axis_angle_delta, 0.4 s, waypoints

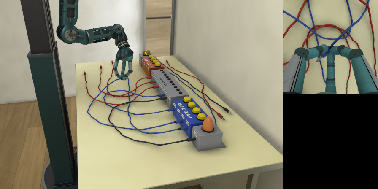R 259 -28 872, -20 -20 -96, -73 69 1, 5, tips 0 -16 152, 7 4 149, -7 4 150. Base. Camera 123 -1321 1417, 17 88 -45, 98 -19 -1

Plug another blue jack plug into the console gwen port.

position: 6.6 -9.8 -0.6; rotation: -0.01 -0.16 -0.99 18.0; gripper: 2.3; thumb: 0.0 3.1 -2.0; index: -2.4 -1.6 -2.3; middle: 2.7 -1.7 -2.5
